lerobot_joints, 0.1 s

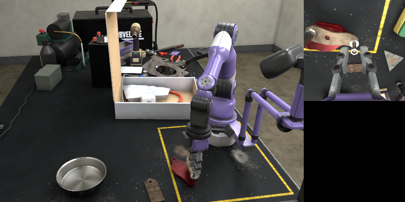R joints -57 16 110 0 53 51, 168 254 85, 0 0 -100, -10 99 0, 21. Camera 385 883 658, -12 -87 -48, -99 14 0
{"j1.pos": -56.7, "j2.pos": 16.3, "j3.pos": 110.2, "j4.pos": 0.3, "j5.pos": 53.4, "j6.pos": 50.6, "grip.pos": 26}

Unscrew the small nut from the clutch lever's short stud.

{"j1.pos": -56.8, "j2.pos": 16.4, "j3.pos": 110.1, "j4.pos": 0.4, "j5.pos": 53.5, "j6.pos": 75.7, "grip.pos": 26}
